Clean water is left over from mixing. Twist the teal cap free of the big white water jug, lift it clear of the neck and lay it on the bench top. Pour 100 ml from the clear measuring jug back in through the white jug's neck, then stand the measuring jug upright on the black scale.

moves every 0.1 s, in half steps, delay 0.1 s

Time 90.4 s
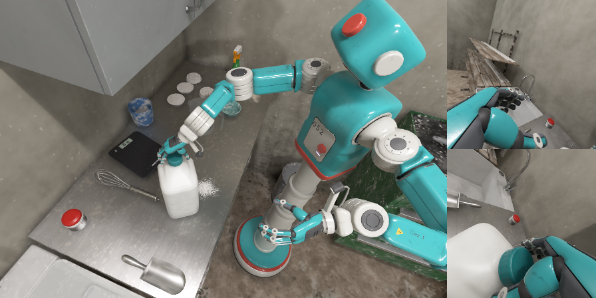C552 R475647354500600500400500494063t510492581i514570582m502570583r492570581l482567568e524610399 L531604294420526553555500583050t510499582i514439583m502439583r492439580l482439571e621602279

R502498504500574500500
R502498504500568500500
R504498504498560500500
R504498506498546502500
R504500510500532500500
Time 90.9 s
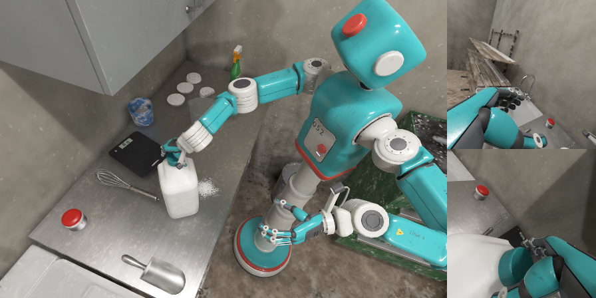C552 R475647353500600500416500554063t510492581i514570582m502570583r492570581l482567568e526609384 L531604294420526553555500583050t510499582i514439583m502439583r492439580l482439571e621602279

R506500510500516500500
hold
R504498506500500500500
hold
hold
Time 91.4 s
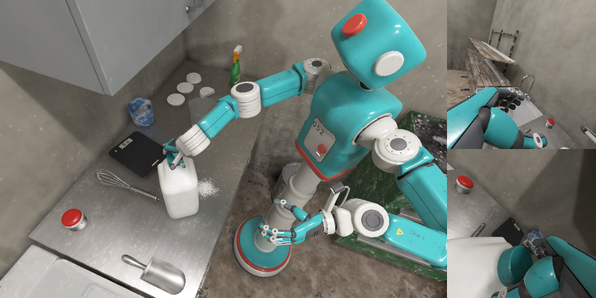C552 R475647354500600500422500563063t510492581i514570582m502570583r492570581l482567568e527609382 L531604294420526553555500583050t510499582i514439583m502439583r492439580l482439571e621602279

hold
hold
R504498508
R505498512
hold
hold
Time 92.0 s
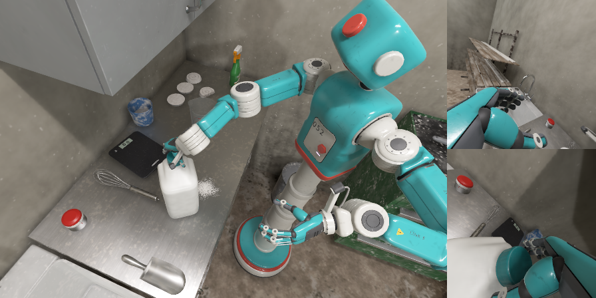C552 R475647355500600500422500563063t510492581i514570582m502570583r492570581l482567568e527609383 L531604294420526553555500583050t510499582i514439583m502439583r492439580l482439571e621602279

hold
Rt500509501i500495501m500495500r500495500l500486504
hold
Rt500509501i500494500m500495500l500488503
Rt500507500i500496500m500495500r500496500l500493500
Rt500506500i500496500m500495500r500496500l500495500
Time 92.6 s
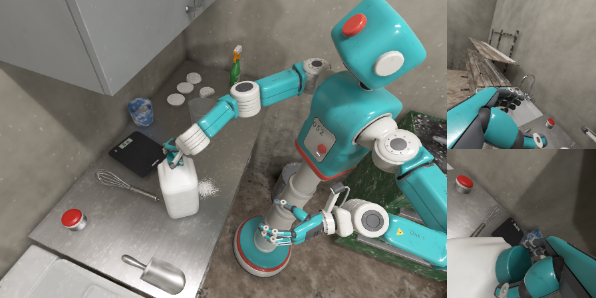C552 R475647355500600500422500563053t510501582i514563583m502565583r492565581l482553572e527609383 L531604294420526553555500583050t510499582i514439583m502439583r492439580l482439571e621602279

Rt500501500i500495500m500495500r500496500l500495500
Rm500495500r500496500l500495500
R504500506i500496500m500495500r500496500l500495500
Ri500495500m500495500r500496500l500495500
Ri500495500m500495500r500496500l500495500
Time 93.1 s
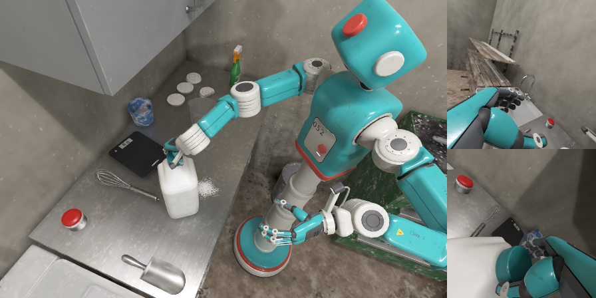C552 R475647355500600500422500563046t510501582i514557583m502557583r492559581l481545572e527609383 L531604294420526553555500583050t510499582i514439583m502439583r492439580l482439571e621602279

Ri501500500m500495500r500496500l500495500
Rt500504501i500499500m500499500r500493500l500500501
Rt500510501i500497500l501511500
Rt500516499i500493499m500497499
Rt500517499i500492500m500495499
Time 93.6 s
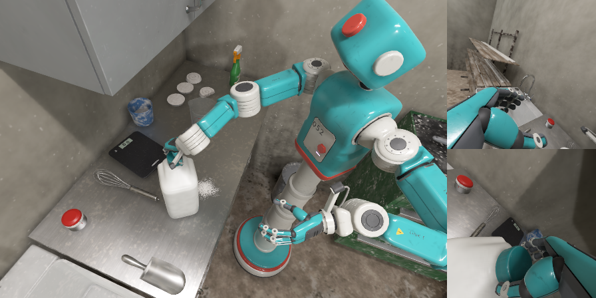C552 R475647355500600500422500563043t510503582i514556583m502556583r492551581l482547573e527609383 L531604294420526553555500583050t510499582i514439583m502439583r492439580l482439571e621602279

Rm500494499
Rt500515499i499491499r500497499
hold
hold
R504498506500490500500
R504498504500480500500
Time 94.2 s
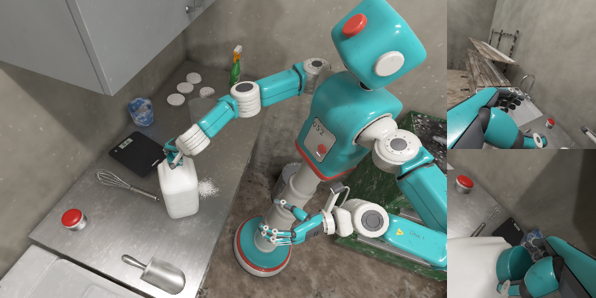C552 R475647354500600500420500560042t511503582i514555583m502555583r491550580l482552572e526609384 L531604294420526553555500583050t510499582i514439583m502439583r492439580l482439571e621602279

R504498504500468500500
R504498504500458500500m501495499r501499500
R504498502500450500500e492496542
R504498504500444500500
R504498504498442500500
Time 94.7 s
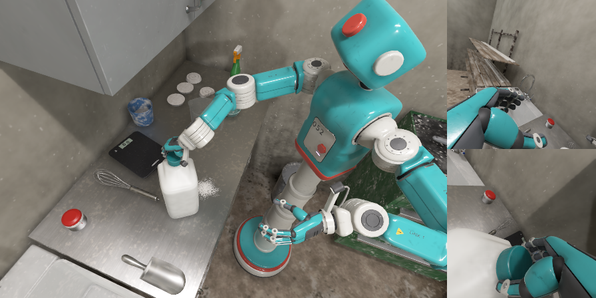C552 R475647354500600501403500524042t511503582i514555583m502555583r492550580l482552572e524610395 L531604294420526553555500583050t510499582i514439583m502439583r492439580l482439571e621602279

R504498502498442500500
R504498502500444500500t497515499r500499500
R504498504500444500500
R506498504500442500500
R506498504500442500500
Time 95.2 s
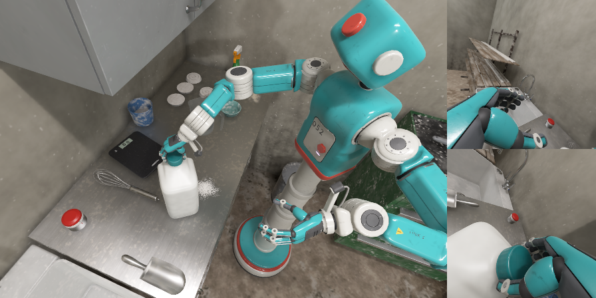C552 R475647354500600500405500470042t511504582i514556583m502556583r492550580l482552572e524611405 L531604294420526553555500583050t510499582i514439583m502439583r492439580l482439571e621602279

R504498504500444500500
R504498504500444500500
R504498504500442500500
R504500504500442500500
R506498504500442500500
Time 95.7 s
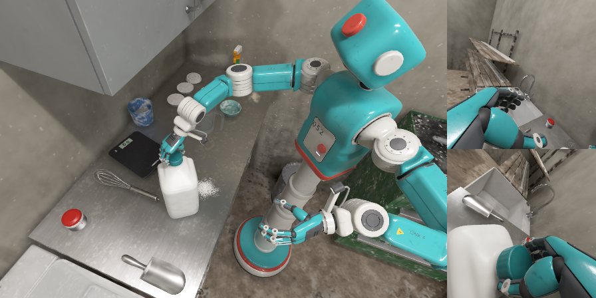C552 R475647354500600500433500426042t511504582i514556582m502556583r492550580l482552572e524611407 L531604294420526553555500583050t510499582i514439583m502439583r492439580l482439571e622602279

R506498504500442500500t497514499i500490500r500498500
R504500506500442500500
R504498506500444500500
R504498506500452500500
R506500506500460500500
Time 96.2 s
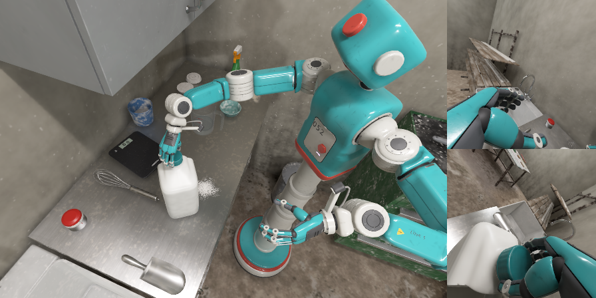C552 R475646354501600500478500403042t510504582i514556583m503556583r492551581l482552572e524609397 L531604294420526553555500583050t510499582i514439583m502439583r492439580l482439571e621602279

R506496506500476502500
R506492506
Rt500514499i500492499
hold
hold
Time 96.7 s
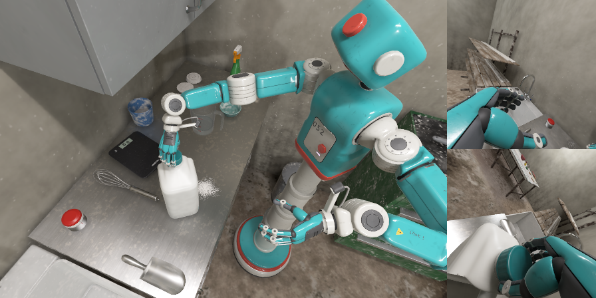C552 R475646354500600500488500401042t509504582i515556583m503556583r492550581l482552572e524607391 L531604294420526553555500583050t510499582i514439583m502439583r492439580l482439571e621602279

R506478506500504500500
R508460506500508500500
R517460513500516500500
R525468519500524500500
R529472519500528500500t501514499i499492499e501498562
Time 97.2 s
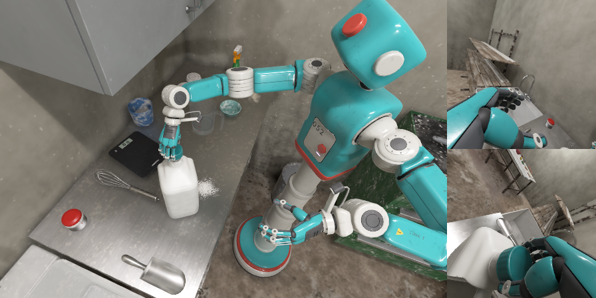C552 R477638356500600500477500403042t509503582i515555583m503556583r492550581l482552572e523608404 L531604294420526553555500583050t510499582i514439583m502439583r492439580l482439571e621602279

R535476518500534500500e507492562
R547488528500550500500
R562500537498562500500
R574516545498570500500
R580534549498572498500
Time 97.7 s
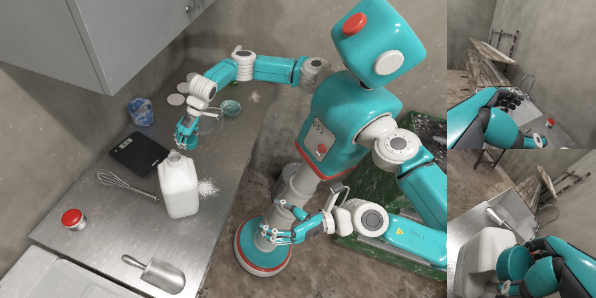C552 R490637365499600501433500425042t510503582i514555583m503555583r492550581l482552572e528607425 L531604294420526553555500583050t510499582i514439583m502439583r492439580l482439571e621602279

R580552547498566498500
R576564543500558500500t501515499r500499500
R564562537500548500500
R553556532498538500500
R541546524498526500500
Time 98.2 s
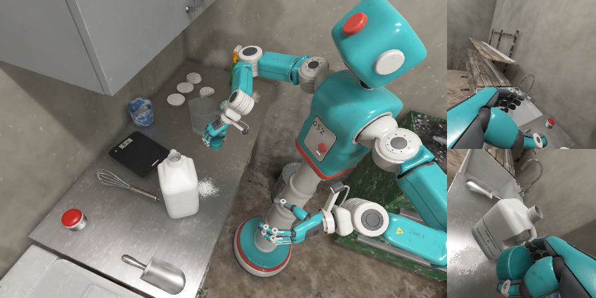C552 R508653376500600500406500467042t510503582i514555583m503555583r491550581l482552572e536612435 L531604294420526553555500583050t510499582i514439583m502439583r492439580l482439571e621602279

R531534519498518500500
R519520511500510500500
hold
hold
hold
hold
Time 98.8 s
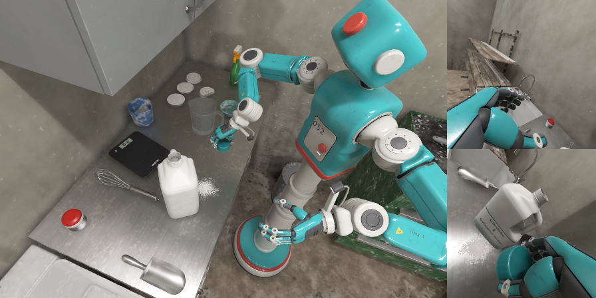C552 R512658378500600500403500475042t510503582i514555583m503555583r491550581l482552572e537614436 L531604294420526553555500583050t510499582i514439583m502439583r492439580l482439571e621602279

hold
R500500498
hold
R502500500500502500500
hold
R502498502
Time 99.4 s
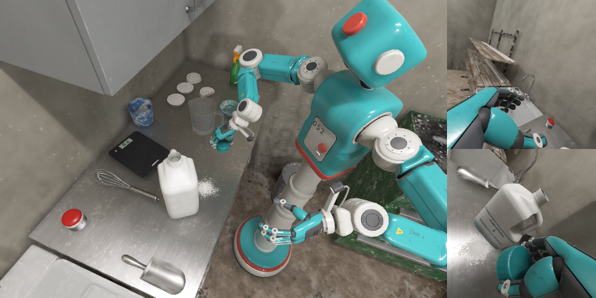C552 R512658377500600500403500476042t510503582i514555583m503555583r491550581l482552572e537615435 L531604294420526553555500583050t510499582i514439583m502439583r492439580l482439571e621602279

hold
R502504502e498506498 L502504502e496510498
R502514502e500522498 L502514502e496522498
R502526502e504542500 L502528502e496536498
R502538500e506554500 L502538502e496546500
R502548500e506558498 L502548502e498548500
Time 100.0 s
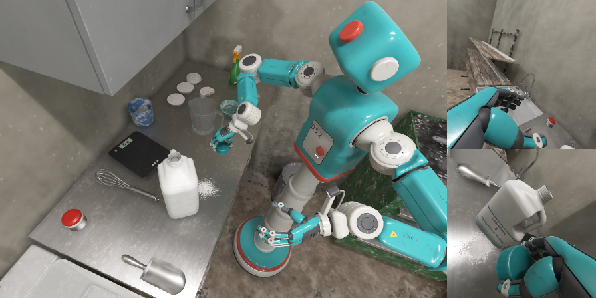C552 R512664377500600500403500476042t510503582i514555583m503555583r491550581l482552572e538622435 L531610294420526553555500583050t510499582i514439583m502439583r492439580l482439571e621608279

R502548502e504554498 L504548502e498544500
R502542502e502550500 L504542502e498544500
R502538502e502550498 L504538502e496546498
R502540502e502550498 L502540502e496548498
R502540502e502550498 L502540502e496546498
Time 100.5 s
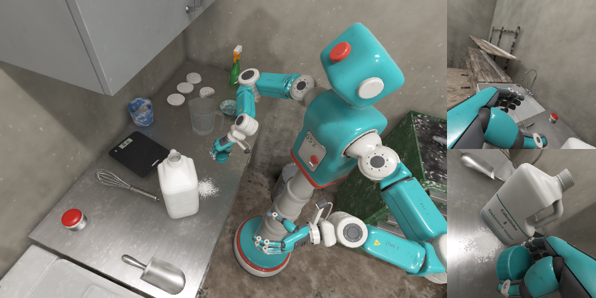C552 R512676377500600500403500476042t510503582i514555583m503555583r491550581l482552572e539636435 L531622294420526553555500583050t510499582i514439583m502439583r492439580l482439571e621620279

R502540502e502550498 L502540502e496546498
R502540502e502550498 L504540502e498546500
R502540502e502548498 L504540502e498546500
R502538502e502548498 L504538502e496544498
R502538500e502550498 L502540502e496544498
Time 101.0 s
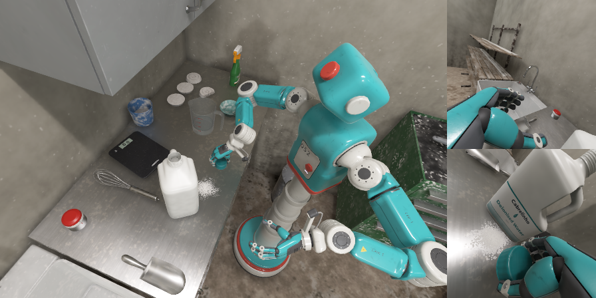C552 R512687378500600500403500476042t510503582i514555583m503555583r491550581l482552572e540649435 L531633294420526553555500583050t510499582i514439583m502439583r492439580l482439571e621632279

R502538500e502550498 L502538502e496544498
R502538502e502550498 L504540502e498544500
R502538502e502552498 L504538502e498546500
R502532502e502550498 L504530502e496548498
R502518502e502540496 L504520502e496538498
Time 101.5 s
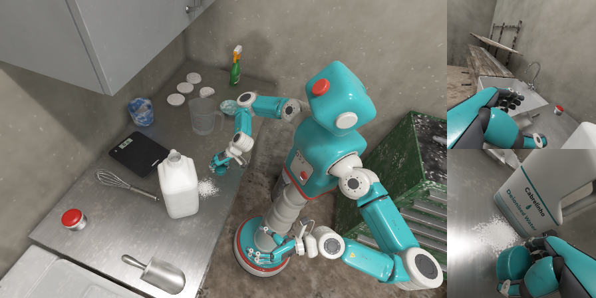C552 R512697378500600500403500476042t510503582i514555583m503555583r491550581l482552572e540663435 L531643294420526553555500583050t510499582i514439583m502439583r492439580l482439571e620643279

Re504524496 Le496520500
L504500502
hold
hold
R502504500
R502520500
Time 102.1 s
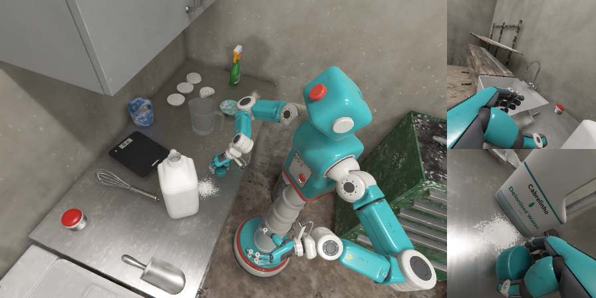C552 R512698378500600500403500476042t510503582i514555583m503555583r491550581l482552572e541666435 L531644294420526553555500583050t510499582i514439583m502439583r492439580l482439571e620645279

R502536502
R502542504
R502540502
R502532502
R502524502
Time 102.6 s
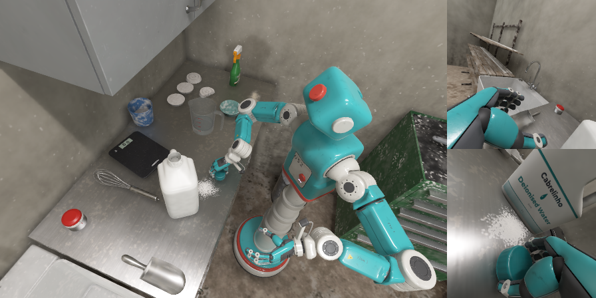C552 R512708377500600500403500476042t510503582i514555583m503555583r491550581l482552572e543669434 L531644294420526553555500583050t510499582i514439583m502439583r492439580l482439571e620645279

R502512502
hold
Ri499492500r501498499
hold
Rt500511500i499494500m500496500r501499500
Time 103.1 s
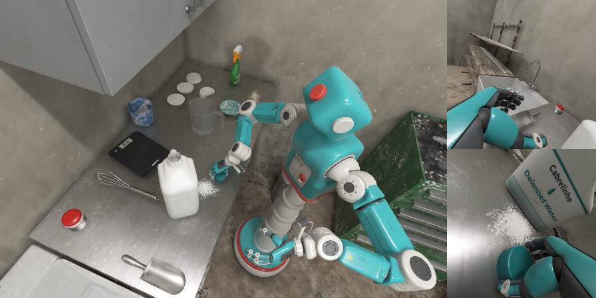C552 R512710378500600500403500476042t511503582i514556583m503555583r492550580l482552572e544670434 L531644294420526553555500583050t510499582i514439583m502439583r492439580l482439571e620645279

Rt500504500i500498500m500499500r500500501
Rt500499500i500501500m500501500r499501500l500501500
Rt500497500i500503500m500503500r499503500l500504500
Rt500495500i500505500m500505500r500506500l500505500
Rt500491499i500511500m500511500r500516500l500513497
Rt499494500i500509500m500511500r500515499
Rm500509499r500510499l500508497
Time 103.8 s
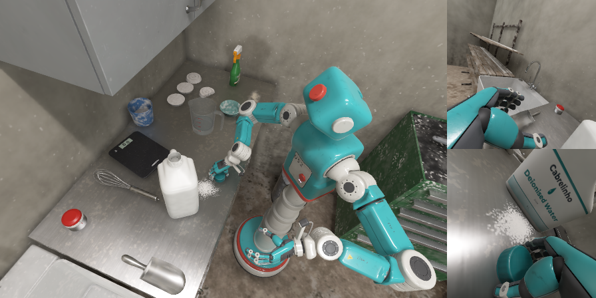C552 R512710378500600500403500476059t511495582i514566583m502564583r491562581l482562571e544670434 L531644294420526553555500583050t510499582i514439583m502439583r492439580l482439571e620645279

Rm500503499
Rm500499500
hold
hold
R502474502t500505500i500495500m500495500r500495500l500497502
R498446504
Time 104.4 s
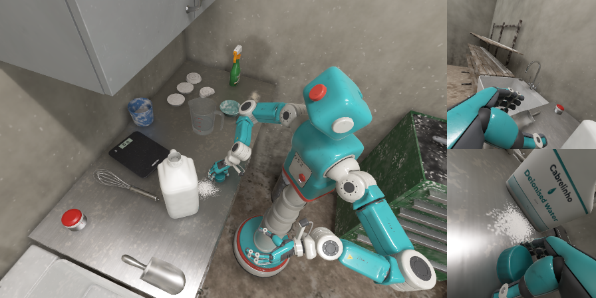C552 R512708378500600500403500476061t510495582i514566583m502566583r491567580l482566569e543669434 L531644294420526553555500583050t510499582i514439583m502439583r492439580l482439571e620645279

R483430513492496506500t500503501i500499500m500499500
R463426526485492515500t500509501i500497500m500498500
R442440543477490525500t500501500i500499500m500499500
R424460551469488531500
R412470548465486534500t500496499
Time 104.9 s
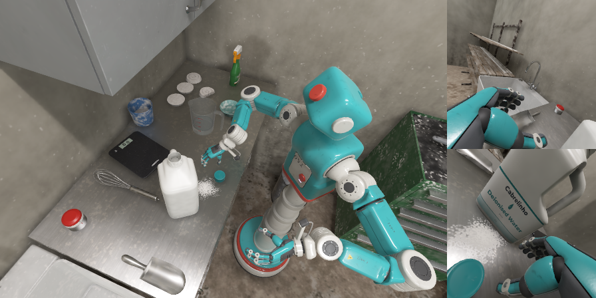C552 R499692385484597483407480471051t510501583i514562583m502563583r491563580l482564570e545653445 L531644294420526553555500583050t510499582i514439583m502439583r492439580l482439571e620645279

R407474536467484533500
R406482510471486531500
R407488484475488527500
R418494468481492521500
R432496463485494515500
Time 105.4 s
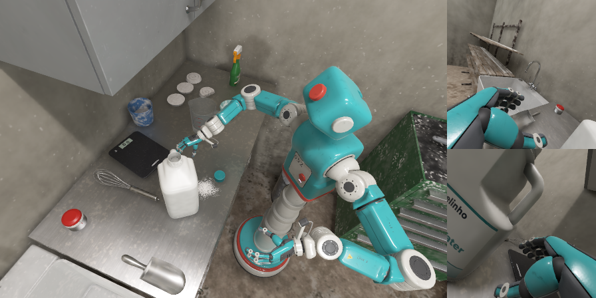C552 R474687385464583457419449470054t510499582i514562583m502563583r491563580l482564570e541659439 L531644294420526553555500583050t510499582i514439583m502439583r492439580l482439571e620645279

R451498468488494511500
R467498477492496508500
R485498489
R498498496500500502500
hold
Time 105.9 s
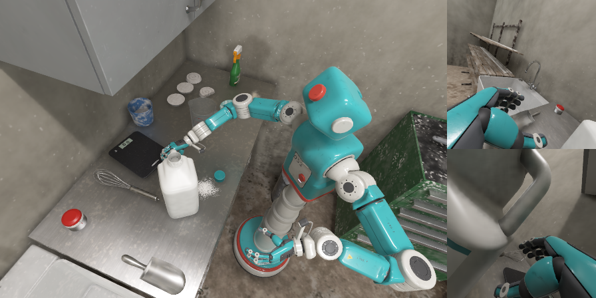C552 R465687380460578452424443470054t510499582i514562583m502563583r491563580l482564570e535660432 L531644294420526553555500583050t510499582i514439583m502439583r492439580l482439571e621645279

L504500502
hold
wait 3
R506498500
hold
hold
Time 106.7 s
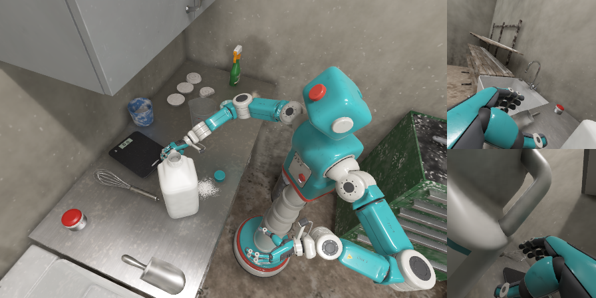C552 R465687380461578452424443470054t510499582i514562583m502563583r491563580l482564570e535660432 L531644294420526553555500583050t510499582i514439583m502439583r492439580l482439571e620645279

hold
R512510493500502500500
R518518489500504500500
R515512485
R511502483
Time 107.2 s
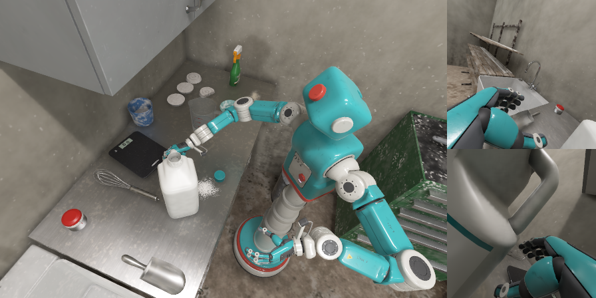C552 R467689378460578453423443471054t510499582i514562583m502563583r491563580l482564570e537665431 L531644294420526553555500583050t510499582i514439583m502439583r492439580l482439571e620645279

R507500480498494500500
R503500478500488500500
R503500472500484500500i501501500
R500498466500480500500i503501500
R502498460500478502500i505500500
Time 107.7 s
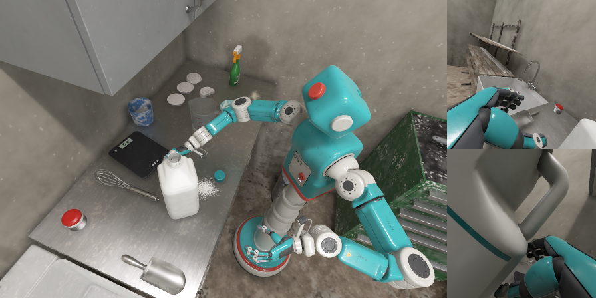C552 R467690373465578448426443465055t510499582i507564582m501563583r491563580l482564570e533661429 L531644295420526553555500583050t510499582i514439583m502439583r492439580l482439571e620645279

R504498458500476502500i507499501
R510496457500476502500i508497501
R514494463502478502500i509495502
R517494471502480502500t503499500i510494502
R517494477502484502500t504499500i510492502
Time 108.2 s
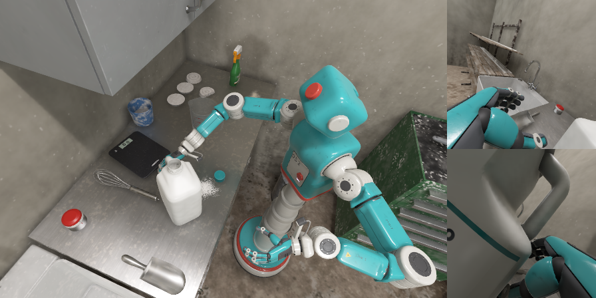C552 R465690366474578443433443452057t508499582i507567581m501565582r491563580l482564570e526651422 L530644295420526553555500583050t510499582i514439583m502439583r492439580l482439571e621643279

R515496483t504499500i511491503
Rt502500500
Ri510492502
Rt499500500i508493501
R508498498i508493501
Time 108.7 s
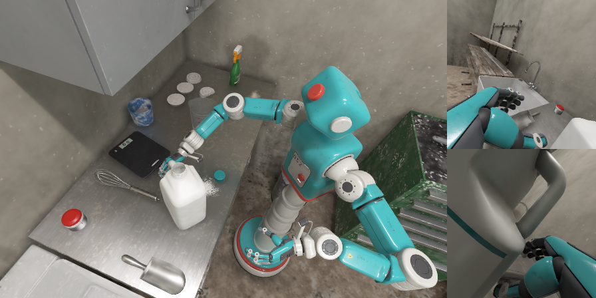C552 R466690364476578442435443450054t511499582i513563583m502563583r491563580l482564570e525651420 L531644294420526553555500583050t510499582i514439583m502439583r492439580l482439571e621644279

R510498494500496502500t499500500i508493501
R511498487500492502500 L508500498
R511498477500486502500
R513498467500482502500
R516498461500478500500
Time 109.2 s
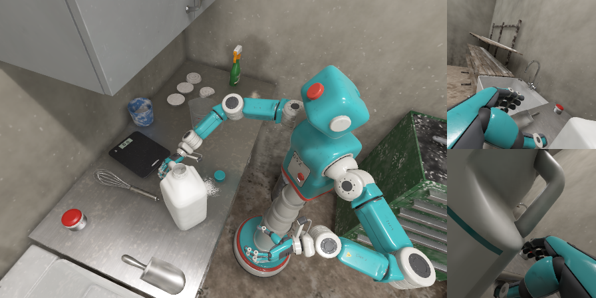C552 R466690362479578441438442447054t510499582i512562583m502563583r491563580l482564570e524650417 L530644295420526553555500583050t510499582i514439583m502439583r492439580l482439571e621644279

R520498457502476500500i509494500
R526496459502480502500 L512502495
R532496465500484502500
R537496472i513489501
R541496474i514488501
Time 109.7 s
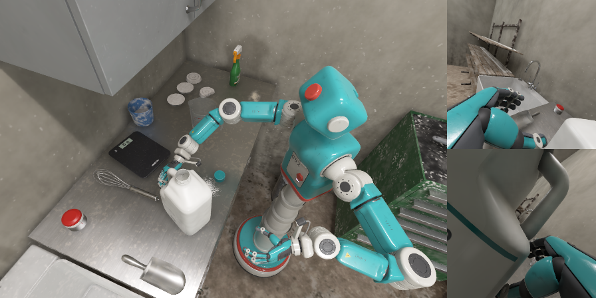C552 R468690353487578439444443439056t509499582i508566581m501564583r491563580l482564570e523649412 L530644295420526554555500583050t510499582i514439583m502439583r492439580l482439571e621643279

R537496478
R531496483i515487502
R522498489t502500500i514487502
R510498498i514486502
R500496510500498502500
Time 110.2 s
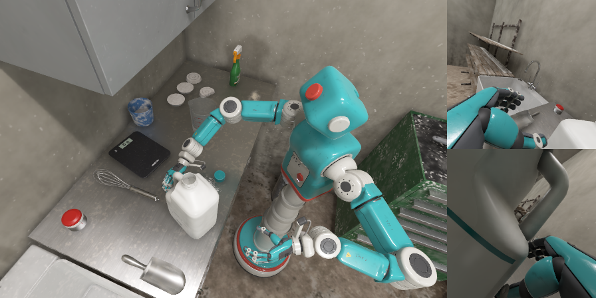C552 R471690351487578439445443439054t510499582i512563582m502563583r491563580l482564570e523649413 L530644295420526553555500583050t510499582i514439583m502439583r492439580l482439571e621643279

R491498522500502502500i510488501
R491498524500502502500i507490500
R497498516i502496500
Ri495508500
Ri492510500 L502500500
